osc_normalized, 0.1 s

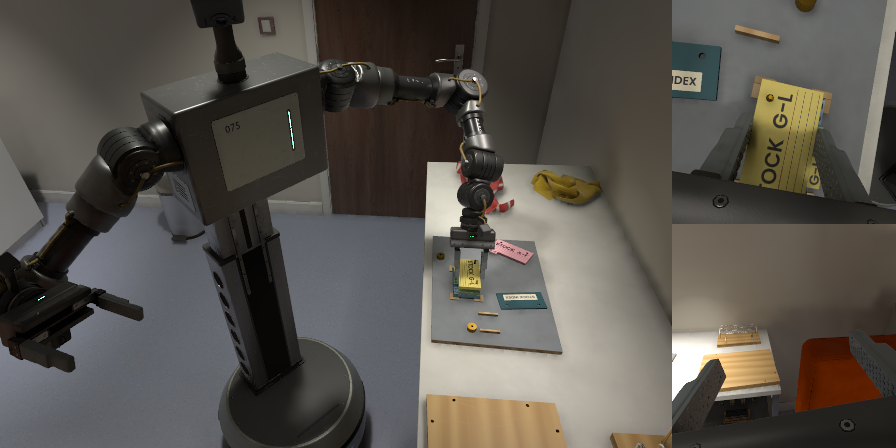R 433 -450 1304, 87 49 -7, 49 -83 27, 110. L 462 368 911, 30 -35 -89, -76 -65 0, 54. Base. Camera 974 -445 1778, -64 48 -60, 64 77 -7

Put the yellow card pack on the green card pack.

[0.000, 0.000, 0.000, 0.000, 0.000, 0.000, -1.00, 0.001, -0.002, -0.013, 0.000, 0.000, 0.000, 0.20, 0.000, 0.000, 0.000]
